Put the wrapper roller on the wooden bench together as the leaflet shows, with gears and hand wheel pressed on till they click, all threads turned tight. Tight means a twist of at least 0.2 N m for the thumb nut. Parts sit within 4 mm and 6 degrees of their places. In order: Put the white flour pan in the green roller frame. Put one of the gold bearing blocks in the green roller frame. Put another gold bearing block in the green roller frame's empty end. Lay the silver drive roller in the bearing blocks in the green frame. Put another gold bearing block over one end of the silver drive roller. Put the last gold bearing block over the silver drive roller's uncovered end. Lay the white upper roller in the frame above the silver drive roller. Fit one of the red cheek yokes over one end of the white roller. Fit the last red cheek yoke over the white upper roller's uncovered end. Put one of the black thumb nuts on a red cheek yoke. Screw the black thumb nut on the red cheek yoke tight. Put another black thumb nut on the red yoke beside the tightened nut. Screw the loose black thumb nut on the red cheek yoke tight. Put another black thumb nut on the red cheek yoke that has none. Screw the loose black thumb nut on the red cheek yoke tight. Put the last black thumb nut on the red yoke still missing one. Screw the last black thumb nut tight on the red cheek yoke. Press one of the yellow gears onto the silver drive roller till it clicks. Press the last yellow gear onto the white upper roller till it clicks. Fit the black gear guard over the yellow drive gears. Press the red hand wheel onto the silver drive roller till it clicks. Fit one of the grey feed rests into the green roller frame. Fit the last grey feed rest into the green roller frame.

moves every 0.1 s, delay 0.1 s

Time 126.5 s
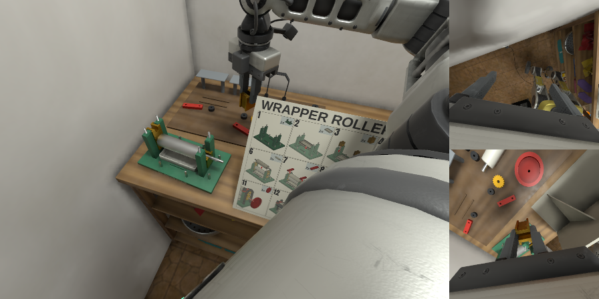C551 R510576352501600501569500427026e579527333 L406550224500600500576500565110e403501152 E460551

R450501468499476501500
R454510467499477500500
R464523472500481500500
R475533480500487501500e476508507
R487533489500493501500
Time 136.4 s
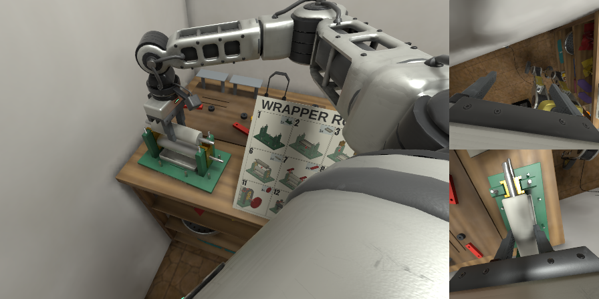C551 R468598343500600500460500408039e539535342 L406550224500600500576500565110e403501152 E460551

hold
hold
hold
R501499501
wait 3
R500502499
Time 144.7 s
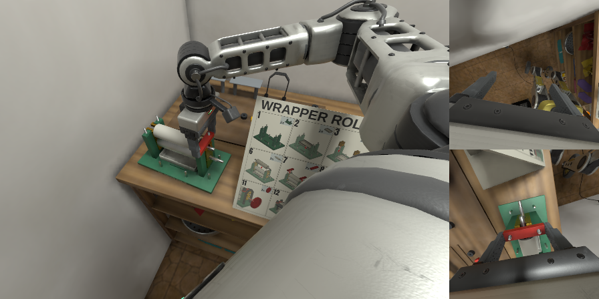C551 R487599336500600500460500408080e558535341 L406550224500600500576500565110e403501152 E460551

hold
R500501500500500500512
hold
R500500501
R500498500
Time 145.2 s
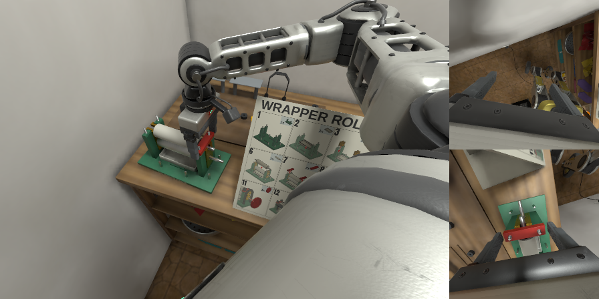C551 R487599336500600500460500408092e559535341 L406550224500600500576500564110e403501152 E460551

R500491500
R500484500
R500481500
R500483500
R500490500
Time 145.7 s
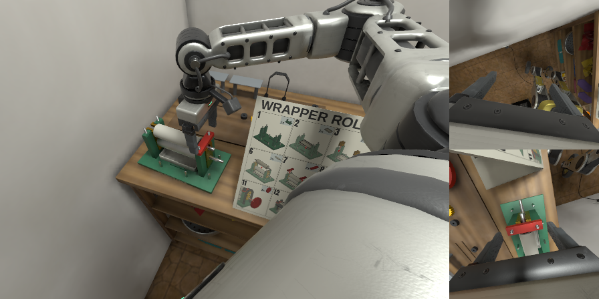C551 R487592336499600500460500408092e559532341 L406550224500600500576500565110e403501152 E460551

R500497500
R500500500
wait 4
R500501500
hold
hold
hold
B500500504
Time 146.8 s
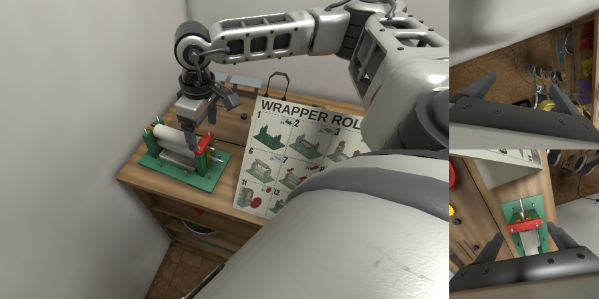C551 R487591336500600500460500408092e559532341 L406550224500600500576500565110e403501152 E460551

B500500515
B500500531
R499500499 B500500547
R498500499 L499500499 B500500558
R499500500500499500500 L500500499 B500500566
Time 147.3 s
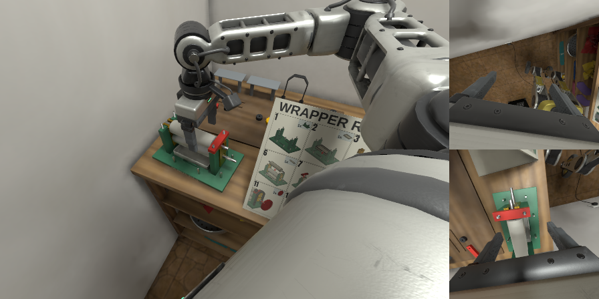C551 R487591335500600500460500408092e559532341 L406550224500600500576500565110e403501152 E460551

R500500500 L500500499 B500500569
B500500568
B500500562
B500500552
B500500539
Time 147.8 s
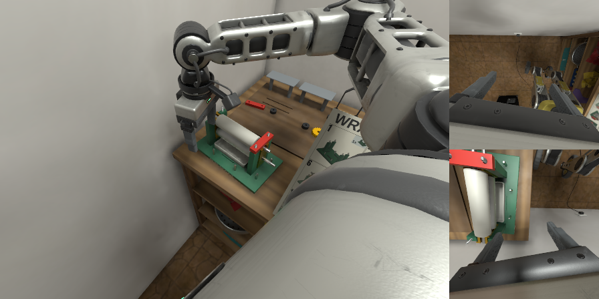C551 R487591336500600500461500408092e559532341 L406550224500600500576500564110e403501152 E460551

B500500524
L500500501
R501500501
hold
hold
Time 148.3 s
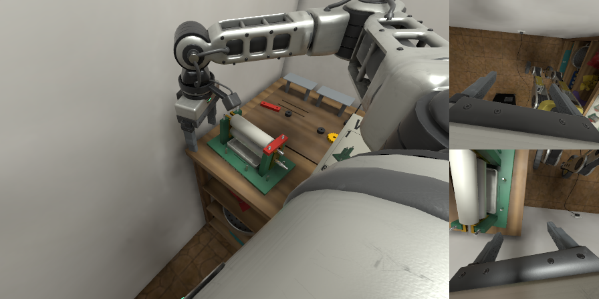C551 R487591336500600500461500408092e559532341 L406550224500600500576500564110e403501152 E460551

R500500499500501500500 L500500500
hold
R500500500500500500500
hold
hold
R509496510501501502460
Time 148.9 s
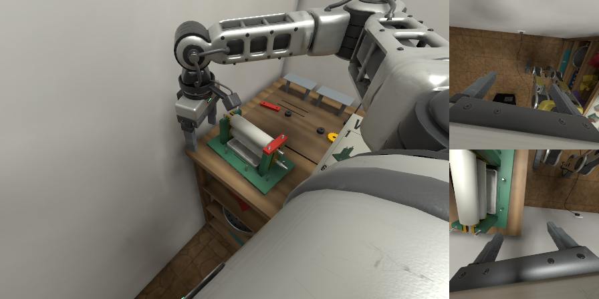C551 R487591336500600500460500408092e559532341 L406550224500600500576500565110e403501152 E460551

R519493521502501504460
R530491532504502506460
R536491539505503507483
R540494544505503508500
R542498546504502508500
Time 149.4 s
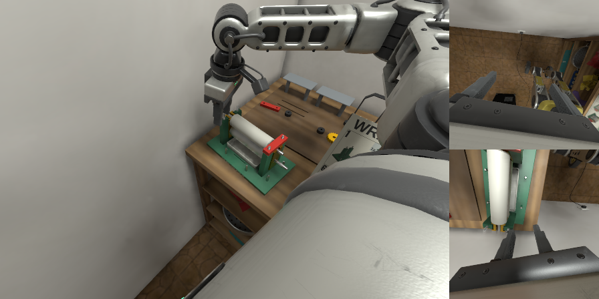C551 R503587353488599507457501410038e579530332 L406550224500600500576500565110e403501152 E460551

R543504547505502508500
R542509546505503509500
R542513545505503509500
R541517544505503508500
R540522543505503508500
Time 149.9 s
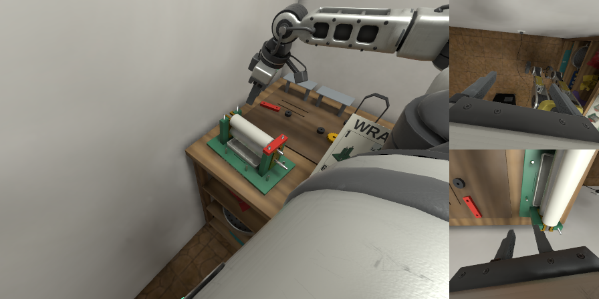C551 R526593378473595516452501412038e593529322 L406550224500600500576500565110e403501152 E460551

R538526542504502508500
R538530541504502508500
R536533539504502507500
R532535535504502506500
R526535530503502506500
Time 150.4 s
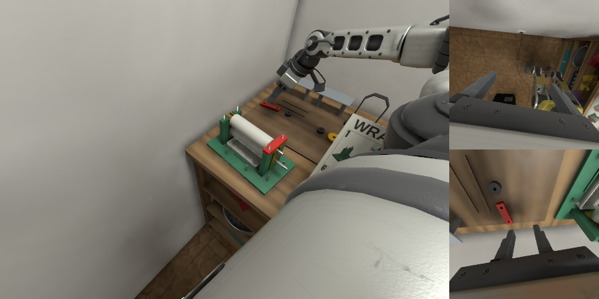C551 R546609400461589524448500415038e591533324 L406550224500600500576500565110e403501152 E460551

R517531520502501504500e481512514
R509525511502500502500e485511510
R503513505
R501506500500500500500
R499500500
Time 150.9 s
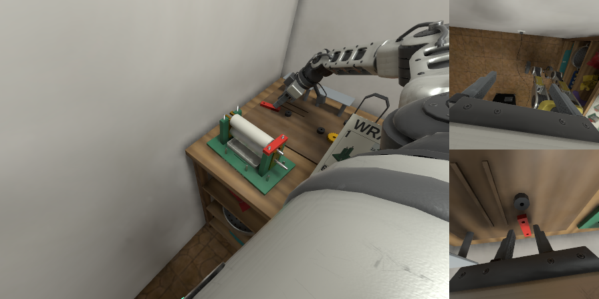C551 R551620406458587527447500415038e585538328 L406550224500600500576500564110e403501152 E460551

hold
hold
hold
R500507499
R500514498
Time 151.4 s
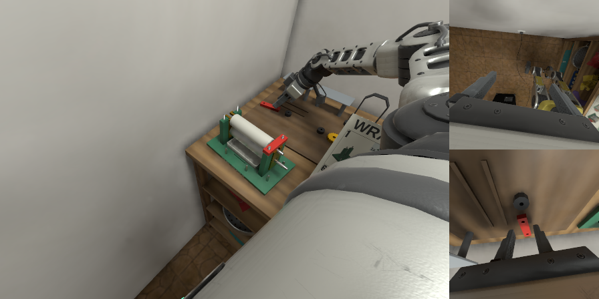C551 R551621406458587527447500415038e584538329 L406550224500600500576500565110e403501152 E460551

R500516499
R500513500
R500507500
hold
hold
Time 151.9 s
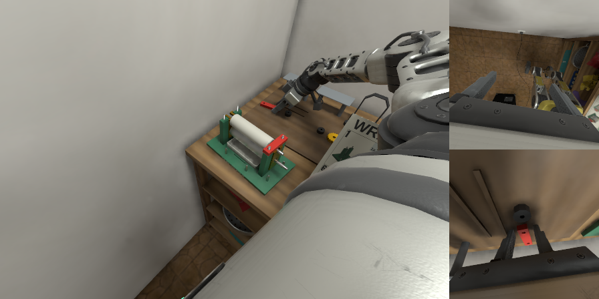C551 R551626405458587527447500415038e582541329 L406550224500600500576500565110e403501152 E460551

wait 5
R500499500500500500474
hold
hold
hold
hold
R500499500
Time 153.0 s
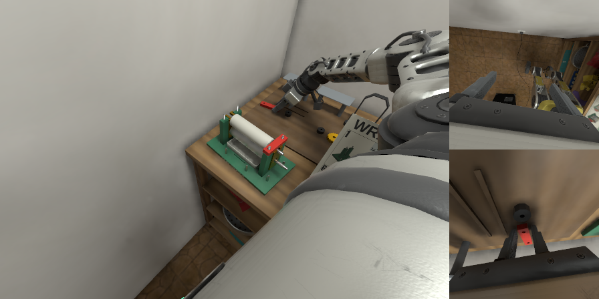C551 R551626405458587527447500415019e582541329 L406550224500600500576500565110e403501152 E460551

R500493500
R500484500
R498472499500498499490
R495462496499496499500
R487456489499489498500
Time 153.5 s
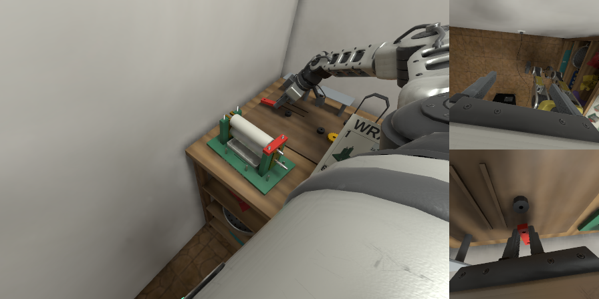C551 R550617405458587526449501414019e587535327 L406550224500600500576500565110e403501152 E460551

R479454482499482497500
R473456478499476496500
R469459474499473496500
R465464470498469497500
R462470467498465498500
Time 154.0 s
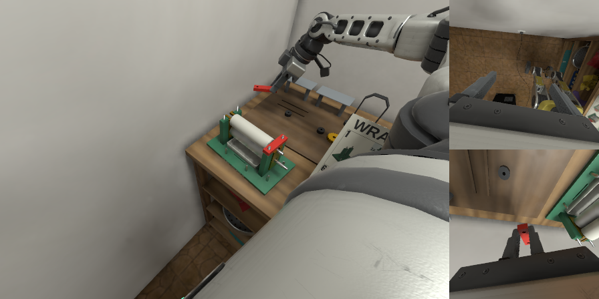C551 R538594394458590507486501401019e589530325 L406550224500600500576500565110e403501152 E460551

R458479465498462500500
R456489464497461502500
R459500465497464504500e479500516
R464508469497469506500
R473510477498477506500
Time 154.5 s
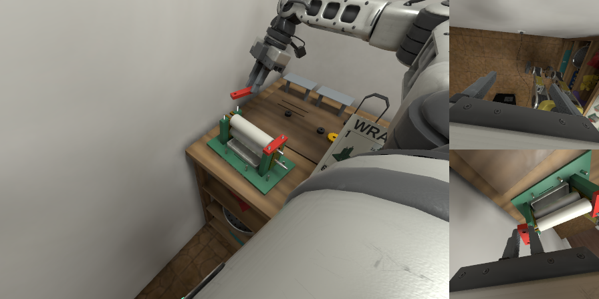C551 R516588375462589476551498414019e580531332 L406550224500600500576500565110e403501152 E460551

R483510485498484504500
R492505492499492502500
R497501498
R500500500500500500500
hold
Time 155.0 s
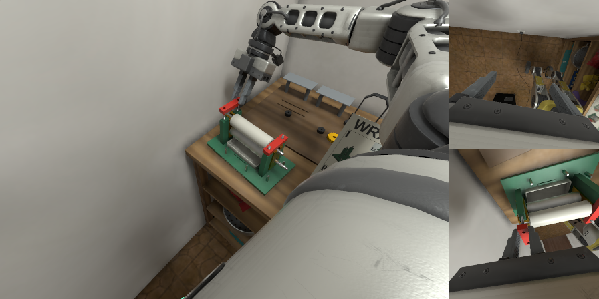C551 R510591369464587466568500426019e576532334 L406550224500600500576500565110e403501152 E460551

R500501500
R500504500
R500509499500500501500
R500512499
R500513500
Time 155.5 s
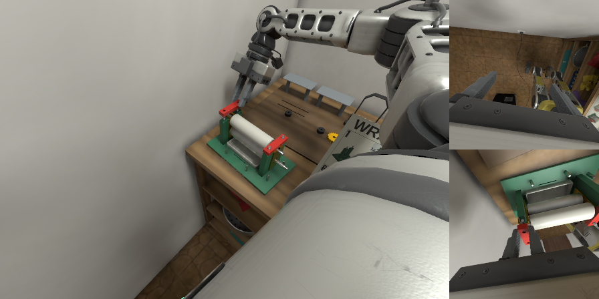C551 R510594369463587466568500426019e576533334 L406550224500600500576500565110e403501152 E460551

R500512500
R500510500
R500505500
R500502500
hold
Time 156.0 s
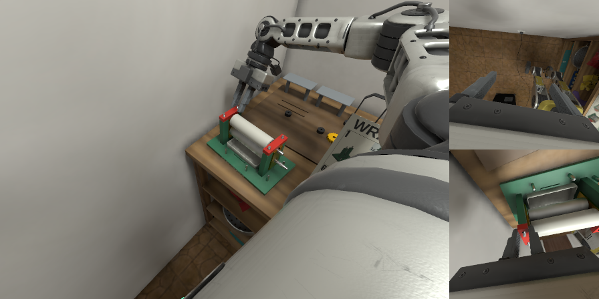C551 R509598369463587466568501426019e576534334 L406550224500600500576500565110e403501152 E460551

hold
R500501500500500500525
hold
R500500500
R501498500
R503490501500501499500
